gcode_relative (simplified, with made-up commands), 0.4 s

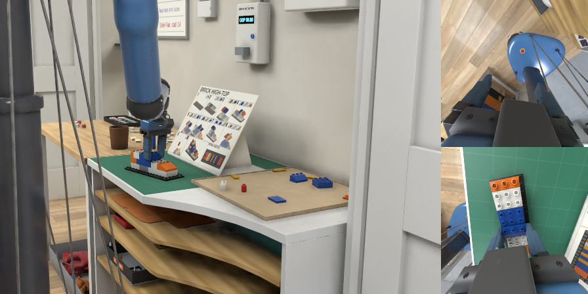R 534 25 66, 4 11 -99, 95 -33 0, 47. L 134 225 100, -9 -1 -100, 0 -100 1, 94. Base. Camera -1000 -957 451, 88 42 -19, 43 -90 1

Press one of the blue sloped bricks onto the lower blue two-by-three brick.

T1 G91 G1 X0.7 Y0.7 Z-9.8 A0.0 B0.0 C0.0 S36.8
